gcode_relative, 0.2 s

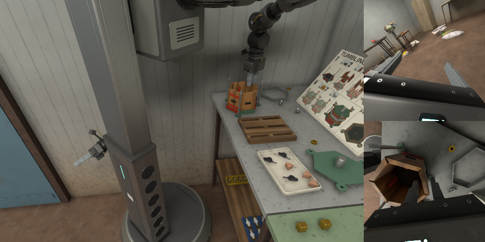R 530 -160 970, 0 0 -100, 99 -12 0, 30. L -285 219 747, -99 -1 -14, 8 77 -63, 110. Base. Camera -393 -610 1422, 56 60 -57, 71 -71 -5

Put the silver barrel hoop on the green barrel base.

T1 G91 G1 X10.8 Y-5.5 Z21.4 A0.0 B-0.1 C-0.5 S30.1
